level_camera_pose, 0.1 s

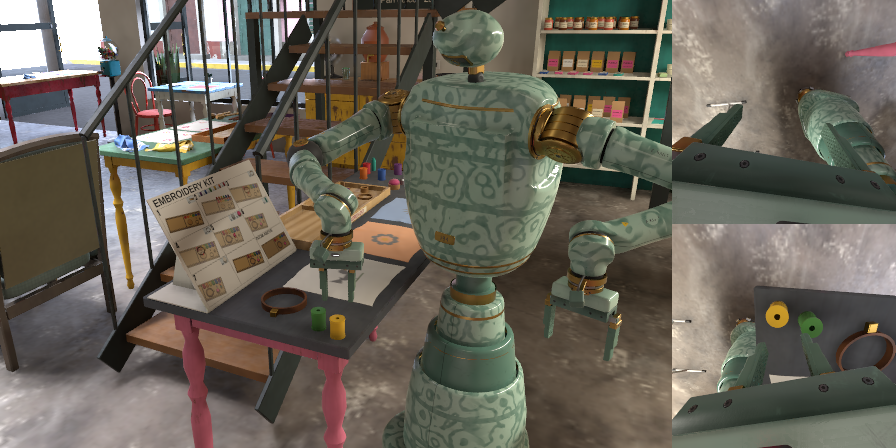R -6 595 1162, 0 100 1, -99 0 16, 47. L 467 629 1011, 0 100 0, -70 0 71, 110. Base. Camera 1520, -1 35 94, 100 2 0
R499649541500600501401500516047 L617657503500600500430500571110 B500500500

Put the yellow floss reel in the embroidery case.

R498649534500600501400500509047
